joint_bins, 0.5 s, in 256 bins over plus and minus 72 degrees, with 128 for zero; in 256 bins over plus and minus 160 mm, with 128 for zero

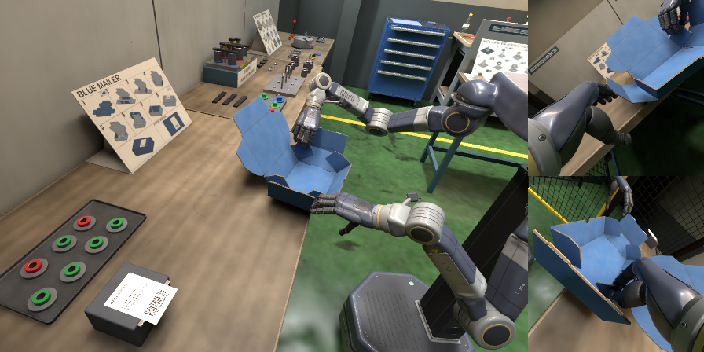R joints 47 66 -45 65 89 -97 -70, 552 -271 924, 11 12 -99, 18 97 14, 0, tips 15 41 123, 18 53 125, 5 53 124, -12 51 122, -28 51 109. L joints 44 28 -48 117 41 -69 -10, 513 108 930, 39 -26 -88, -74 48 -47, 80, tips 15 1 124, 21 -94 125, 4 -94 125, -13 -95 121, -28 -96 107. Torso joints 495. Base. Camera 706 672 1481, -1 -80 -61, -100 -5 8

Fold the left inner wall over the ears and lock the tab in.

140 114 124 154 121 137 130 0 127 127 129 128 126 127 128 128 128 128 128 128 128 128 128 128 128 128 128 128 128 128 212 128 128 128 128 128 128 128 128 128 128 128 128 128 128 128 128 128 128 128
